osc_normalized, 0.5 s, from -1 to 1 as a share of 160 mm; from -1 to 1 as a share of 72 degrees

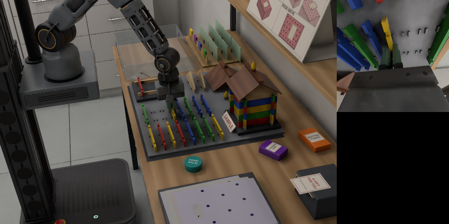R 428 -247 34, 0 0 -100, -100 -2 0, 5. Base. Camera 224 -1614 890, 12 84 -53, 98 -18 -7

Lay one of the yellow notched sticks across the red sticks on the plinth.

[-0.054, 0.294, 0.278, -0.002, 0.000, -0.251, 0.99, 0.000, 0.000, 0.000]
